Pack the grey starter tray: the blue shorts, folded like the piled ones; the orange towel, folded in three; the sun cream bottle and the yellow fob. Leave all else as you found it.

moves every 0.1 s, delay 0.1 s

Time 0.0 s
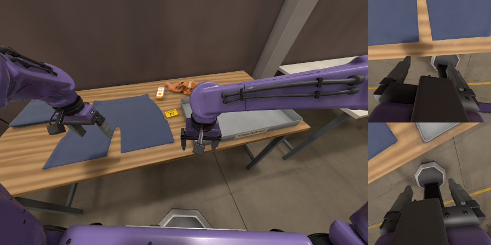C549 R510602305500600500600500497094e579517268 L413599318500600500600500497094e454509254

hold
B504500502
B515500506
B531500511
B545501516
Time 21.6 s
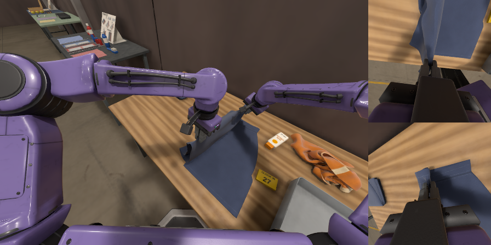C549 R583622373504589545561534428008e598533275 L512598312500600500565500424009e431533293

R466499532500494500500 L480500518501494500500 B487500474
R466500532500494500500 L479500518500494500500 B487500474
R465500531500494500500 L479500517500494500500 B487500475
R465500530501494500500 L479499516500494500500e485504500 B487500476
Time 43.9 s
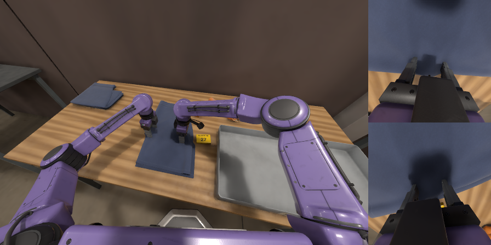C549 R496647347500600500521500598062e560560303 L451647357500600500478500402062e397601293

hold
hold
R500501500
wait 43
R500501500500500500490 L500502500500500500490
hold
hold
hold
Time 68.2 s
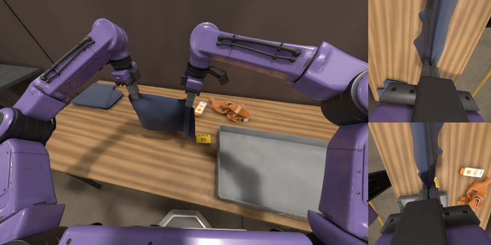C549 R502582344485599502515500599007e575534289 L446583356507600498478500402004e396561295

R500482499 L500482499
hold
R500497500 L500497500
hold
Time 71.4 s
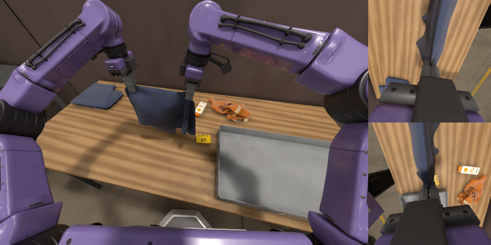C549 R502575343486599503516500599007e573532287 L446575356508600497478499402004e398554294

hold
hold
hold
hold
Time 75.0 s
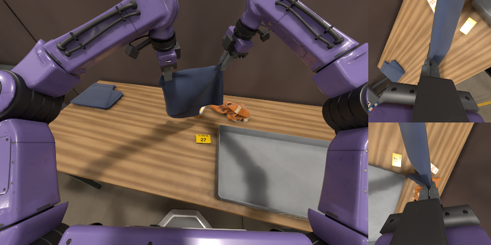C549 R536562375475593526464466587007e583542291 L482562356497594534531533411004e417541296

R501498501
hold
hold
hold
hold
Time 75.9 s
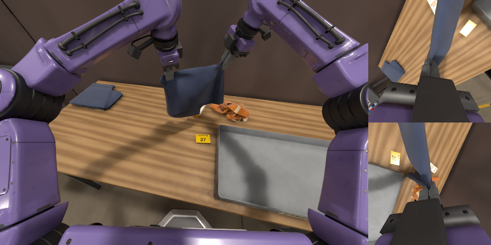C549 R537561376475593527463465586007e584542290 L483562356497594535532534412004e419540297

B500500443
B500500433
R503499499 L502499499 B500500425
B500500421
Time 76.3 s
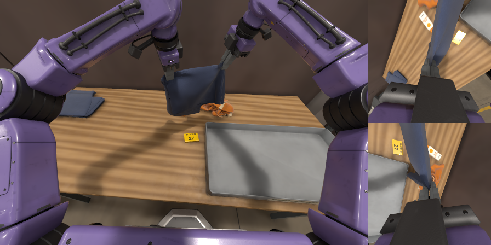C549 R537561376475593527463465586007e584542291 L483562356497594535532534412004e418540296

B500500420
B500500422
B500500426
B500500433
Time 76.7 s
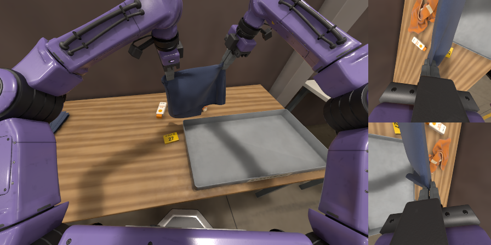C549 R537561376475593527463465586007e584542291 L484562356497594535532534412004e418540296

R499499499 B500500444
B500500457
R498499499500500500500 B500500472
R497499500 L497500499 B500500487
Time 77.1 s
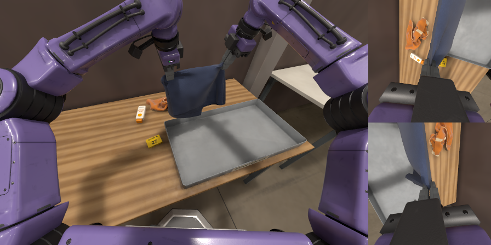C549 R537561376475593527463465586007e583542291 L484562356496594535532534412004e418540296

R496500500 L496500499
hold
hold
hold
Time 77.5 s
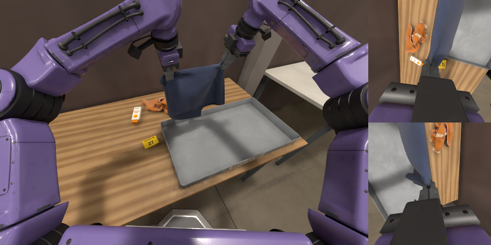C549 R537561376475593527463465586006e584542291 L483562356497594535532534412004e418540296

hold
hold
hold
hold
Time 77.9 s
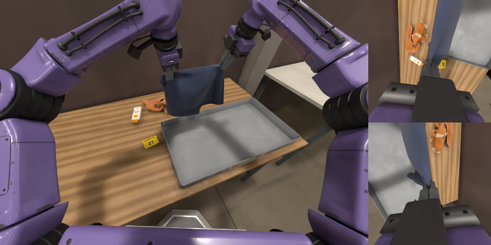C549 R537561376475593527463465586006e583542291 L483562356497594535532534412004e418540296

hold
hold
hold
hold
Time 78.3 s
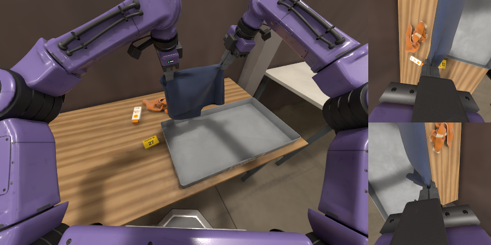C549 R537561376475593527463465586006e583542291 L483562356497594535532534412004e418540296

hold
hold
hold
hold
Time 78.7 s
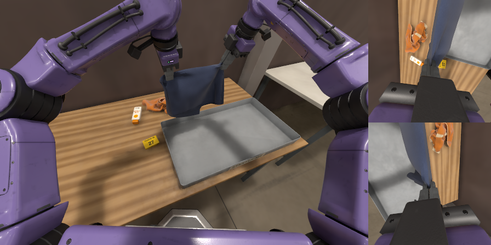C549 R537561376475593527463465586006e583542291 L483562356497594535532534412004e418540296

hold
hold
hold
hold
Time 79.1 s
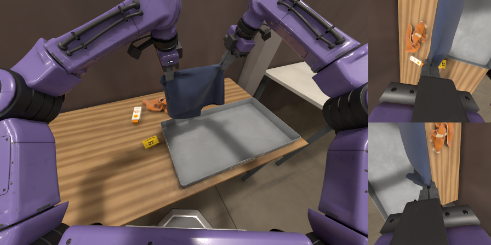C549 R537561376475593527463465586006e583542291 L483562356497594535532534412004e418540296

hold
hold
hold
hold
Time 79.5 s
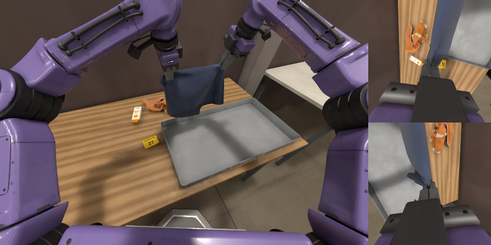C549 R537561376475593527463465586006e583542291 L483562356497594535532534412004e418540296

hold
hold
hold
R498500505501500500500 L498500505501500501500
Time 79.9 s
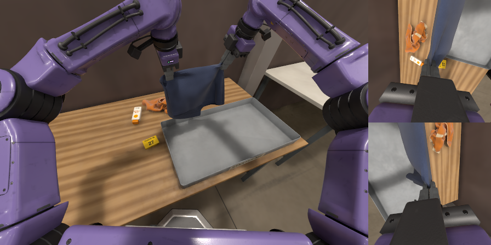C549 R537561376475593527463465586006e583542291 L483562356497594535532534412004e418540296

R496500511503500501500 L496500511503500501500
R493501519505500502500 L493501519505500502500
R492503525507501503500 L491504525507500503500
R492509525509500503500 L491509524509500503500
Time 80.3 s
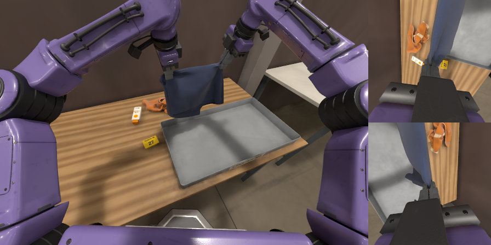C549 R536561379474592529463463585006e581542292 L482562359496593537532537413004e418541297

R493515520509500503500 L492516520509500504500e494515506
R496522512507500503500 L495522511
R498526505 L498527505
R500529501 L500530501
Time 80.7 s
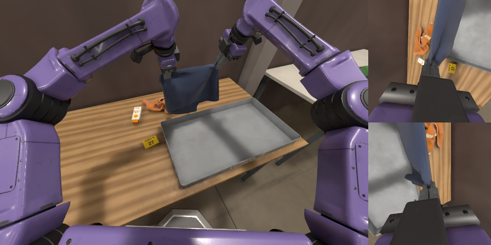C549 R534565385472589536464455582006e581545293 L480565366493589545531545416004e417545298

R501531499 L500531499
R502531496e516513499 L500531496e490515504
R502530493499500500500e517513498 L502530493
R503530491 L503529489499500499500
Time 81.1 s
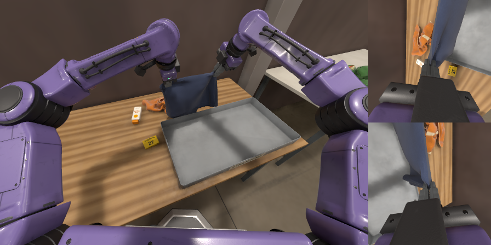C549 R533574386470588538465453581006e587549293 L479575367492588546530546417004e414549299

R504529489499500499500 L504529488
R505529488499500499500 L504529487498500499500
R504528488499500499500 L504528488
R504524490 L503524489498500500500e496510502
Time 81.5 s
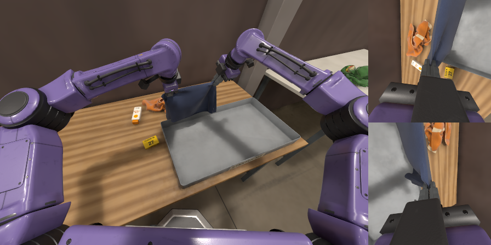C549 R534585383471588537464454581006e592552292 L481585364493589546531546416004e411553300

R503519492499501500500 L503519491
R502511495 L502511494
R501505497
hold
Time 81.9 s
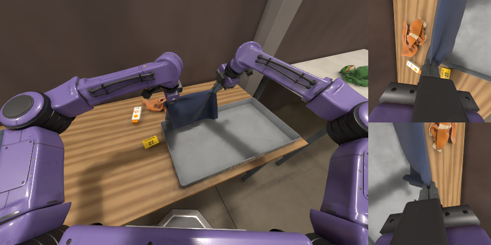C549 R535593380472589536465455582006e596554290 L482594360493590544531544416004e410556301

R500500499 L499500500
hold
hold
hold
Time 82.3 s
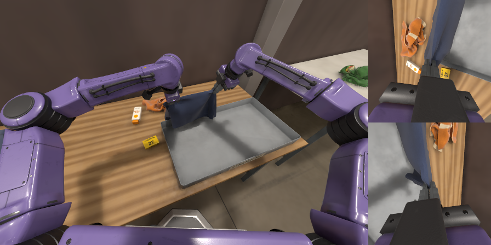C549 R535593380472589536465455582006e596555290 L482594360493590544531544416004e410556301

hold
R500499500500500500500
hold
hold
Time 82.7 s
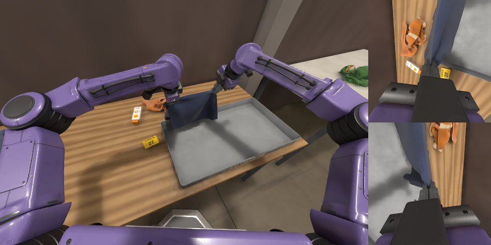C549 R535593380472589536465455582006e596555290 L482594360493590544531544416004e410556301

hold
hold
R501499499500500500500
hold
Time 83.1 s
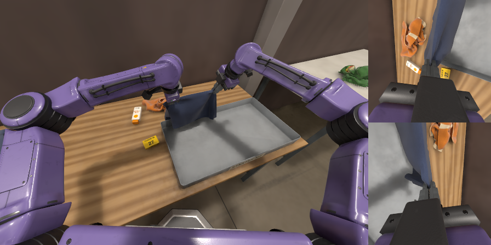C549 R535593380472589536464456582006e596555290 L482594360493590544531544416004e410556301

hold
hold
hold
R500500500
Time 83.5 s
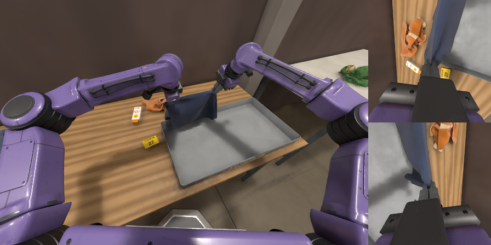C549 R536593380471589535464456582006e596555290 L482594360493590544531544416004e410556301

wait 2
R500504498 L500504498
R501510496 L500510496
R503519492e510509497 L502519492
R505525488e514512495 L504525488
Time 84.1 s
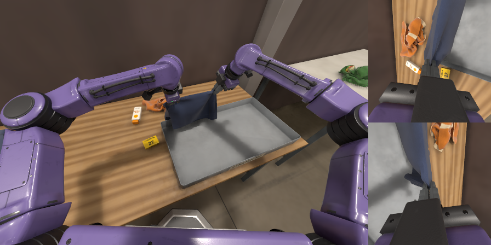C549 R536594380471589536464456582006e597555290 L482595360493590544531544416004e410556301

R507527483499500500500 L506528482499500500500
R508526479 L507527478
R509524475498500499500 L509524474498500499500e498507501
R510521473 L509520472e499506501
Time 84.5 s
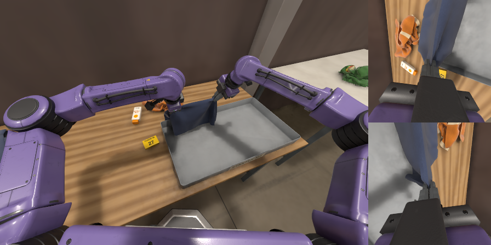C549 R537602376472589535464456582006e602558287 L483603356493590544531544415004e409558301

R511518471 L510518471498500499500
R512516470 L511516470
R512514469499500500500 L511515469
R512514468 L512514468499501500500e505499502
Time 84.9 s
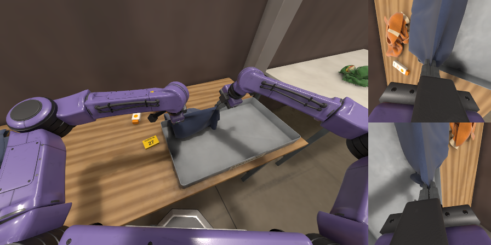C549 R541609366472590534464457583006e609560282 L487610346494591542531542415004e409560301

R512514468498500500500 L511514468498500500500e505499502
R512515469498500499500 L511515468e507501503
R512516470 L510515469
R512516470 L511516469499500500500
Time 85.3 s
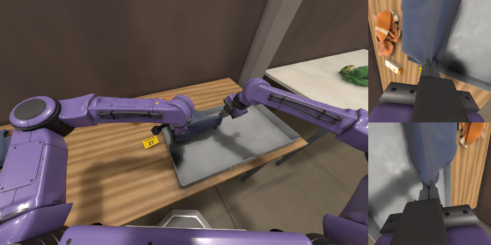C549 R544614355472590533464458583006e616562275 L490615336494591541531541414004e411559302

R512516470 L511516470
R511517470499501499500 L511517470499500500500
R511518470498501499500 L510517470498500500500e511504505
R511519471 L510519470e512504505
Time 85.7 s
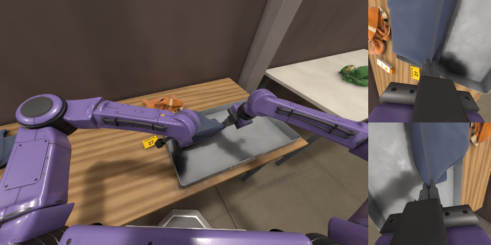C549 R548620346473591532464459584006e621565267 L494620326494591540531540414004e414559303

R511521471498500500500 L510520471498500499500e513506505
R510521472 L510521472e514505505
R510522473 L510521472
R510522474499500499500 L509522473499500500500
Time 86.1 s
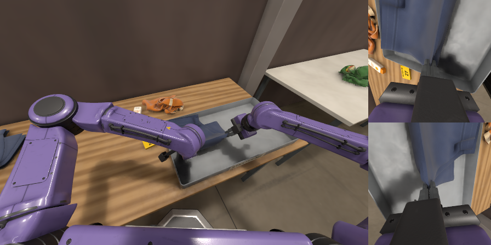C549 R552626336473591531464461584006e625568260 L498627316495592539532538413004e419560305

R509523475 L509523474
R509523475 L508523475499501500500
R508521479499500500500 L507521478e517510504
R506517483 L506516482
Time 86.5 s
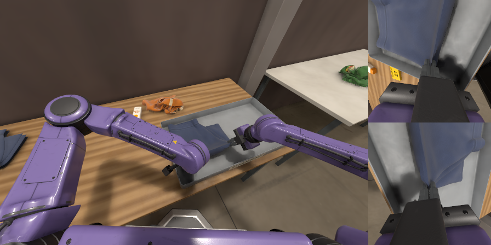C549 R554634328474592530463462585006e628572253 L501635308495592538532538413004e425562306

R504511490 L503510489
L501505495
hold
hold
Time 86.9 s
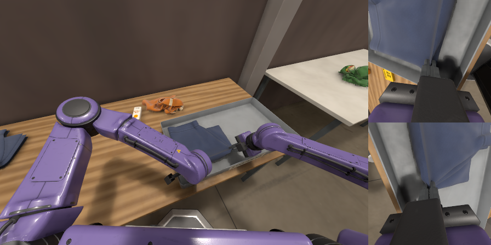C549 R556639323473592530463462585006e629574249 L502639303495592538531538413004e428564307

hold
R501503498 L500503498
R501505497500500500514 L501505497500500500516
R501504497499500499500 L501504496499500500500
R501500497498500499518 L501500498498500499516
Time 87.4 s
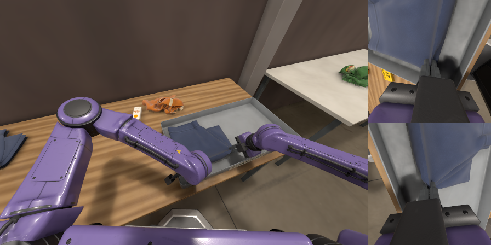C549 R556640323474592530463462585017e629575248 L502640303495592538531537413020e429564307

R500496498496500499500 L500496499496500499500
R500493498495500498505 L500494499495500498504
R500488498494500498500 L501488498494500498500
R501483497493500497500 L501483497493499497500e488498498
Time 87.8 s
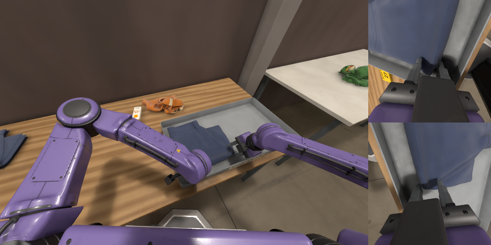C549 R556639322475593527463465586040e629574249 L502639302496594535531534411040e427565307

R501475498493500497500 L501474498493499497500e486494497
R500467501493500497504 L500467501493500497505e484489495
R498459505493500497500 L498459505493500497500e483484493
R497452509492500497505e491483521 L496452510492500497505e481483492
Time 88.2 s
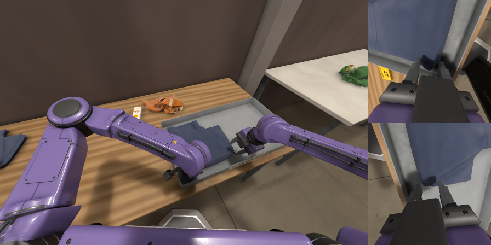C549 R557633322477595520462472588045e628571252 L503634301499596528533527410045e423563306

R494446515491500497500 L494447516492500497500e479484491
R492446520491500497500 L492446521492500497500e480484490
R493460517 L494460517494500498500e486487492
R495478510 L496478510e493494496
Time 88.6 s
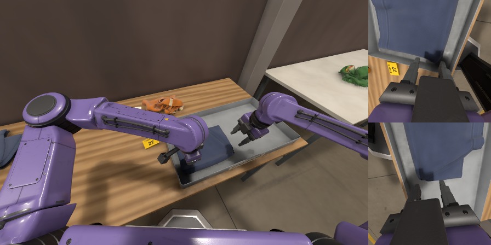C549 R556616326481598510461483591049e624565260 L501616306503598519534517407050e416558304

L499493503e499498499
hold
R501500500
hold
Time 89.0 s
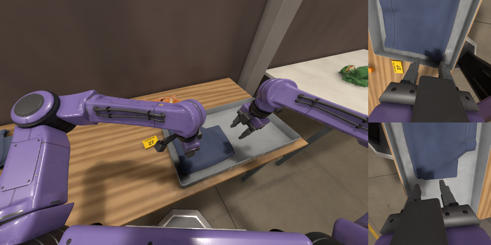C549 R554610328482598508461485591049e622561264 L500610308504599516534514407050e414556302

hold
hold
R500500501
L500501500
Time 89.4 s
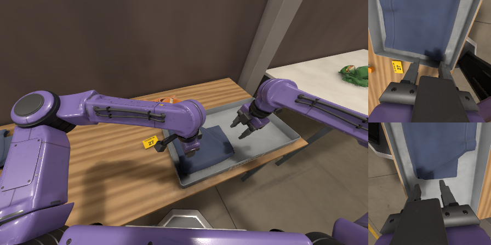C549 R555610328482598508461485591049e622561263 L500610308504599516534514407050e415556302

hold
hold
hold
hold
B503500504
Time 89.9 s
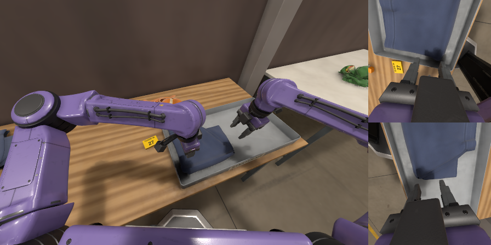C549 R554610329482598508461485591049e622561264 L500611308503599516534514407050e414556302

B512500517
R499501501 B524501536
B536502554
R497503505 L497502505 B543502564
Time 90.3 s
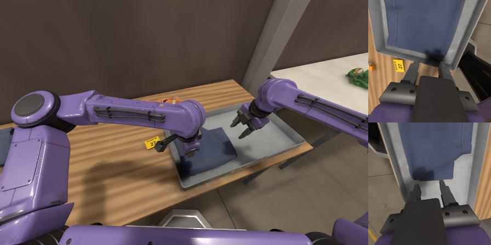C549 R554610329481598509461485591049e622562265 L500610309503599517534514407050e414556304

R497501503 B546503566
B542502563
B535502552
B523501534
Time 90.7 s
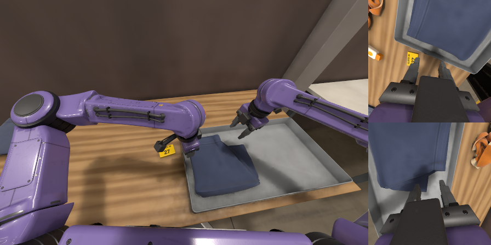C549 R554610328482598508461486591049e622561263 L500611308503599516534514407050e414556301

L501498497
R502499497 L502498497
hold
hold
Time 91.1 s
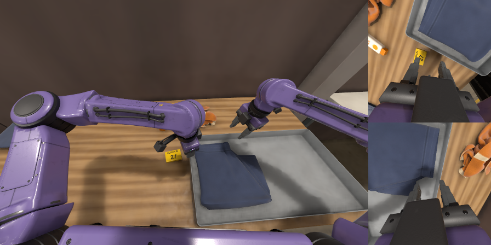C549 R554610329482598507461486591049e622561263 L500611308504599516534513407050e414556302

hold
hold
hold
hold
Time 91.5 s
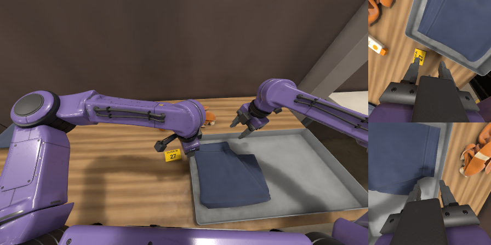C549 R554610329482598508461486591049e622561263 L500610308503599516534514407050e415556302

R499499506501501500500 L499499508501501501500
R497498515502503500500 L496498519502502501500
R495497526503505499500 L493497534503503502500
R494495534505507499500 L490496544504504502497e495509501
